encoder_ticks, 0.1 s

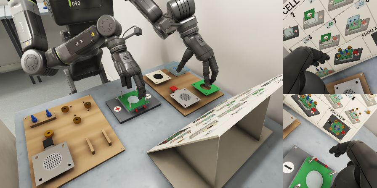R joints 41 9 -50 103 7 -96 52, 484 -1 82, 5 3 -100, 100 0 5, 96, tips 15 -13 123, 24 106 124, 6 107 125, -10 40 69, -22 38 65. L joints 54 18 -35 85 18 -92 41, 607 171 144, 0 0 -100, -98 -20 0, 96, tips 15 12 123, 21 -106 124, 4 -106 125, -13 -107 122, -28 -104 102. Torso joints 355. Base. Camera 889 -249 446, -63 45 -64, 56 83 3
2511,2147,1475,3224,2125,960,2645,96,15,-13,123,24,106,124,6,107,125,-10,40,69,-22,38,65,2658,2255,1646,3016,2256,997,2511,96,15,12,123,21,-106,124,4,-106,125,-13,-107,122,-28,-104,102,355,0,0,2048

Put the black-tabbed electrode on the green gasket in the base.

2511,2147,1475,3224,2125,960,2644,96,15,-13,123,24,106,124,6,107,125,-9,40,67,-21,39,61,2658,2255,1646,3016,2256,997,2511,96,15,12,123,21,-106,124,4,-106,125,-13,-107,122,-28,-104,102,355,0,0,2048
